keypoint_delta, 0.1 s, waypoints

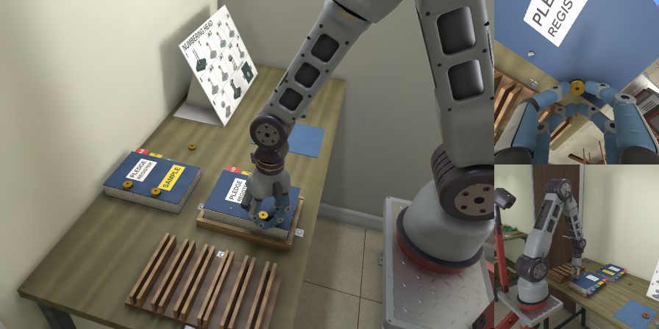R 75 666 594, 2 100 -7, 93 1 37, 19, tips 18 -16 147, 18 19 146, -18 6 143, -18 -6 143. Base. Camera 747, 3 65 76, 100 -5 0

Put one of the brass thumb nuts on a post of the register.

R495500499504500519479500482t500513495i500481493m500492496r500508497 B500499500
